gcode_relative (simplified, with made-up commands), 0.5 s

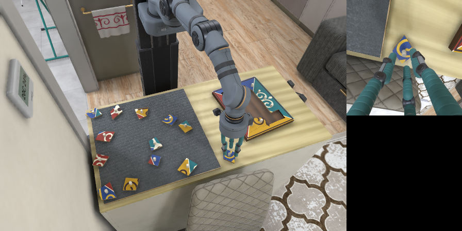R 771 71 51, 16 7 -98, -85 51 -10, 34. Base. Camera 1136 -298 921, -56 19 -81, 31 95 0

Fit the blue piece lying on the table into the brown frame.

G91 G1 X-0.7 Y0.0 Z-22.0 A0.0 B0.1 C0.1 S16.3
